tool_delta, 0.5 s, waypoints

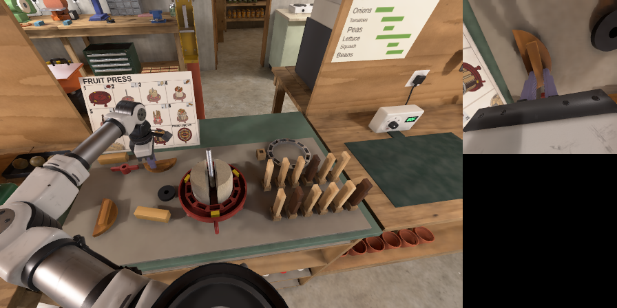R -293 545 481, -1 100 1, 23 1 -97, 15. Base. Camera 1468, 0 72 70, 100 0 0

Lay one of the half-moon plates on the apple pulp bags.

R541540379499500543492 B500500500
